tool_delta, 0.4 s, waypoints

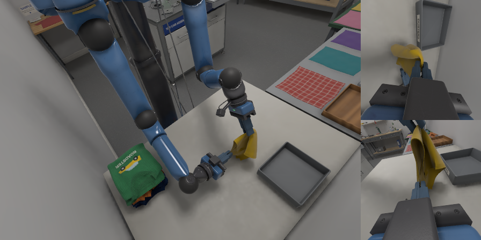R 94 712 344, 76 28 59, 62 0 -79, 3. L 172 601 385, 28 83 -49, 35 -56 -75, 8. Base. Camera 796, -13 78 61, 99 16 0

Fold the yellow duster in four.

R502499501501501501497 L500500499500500500497 B500500500
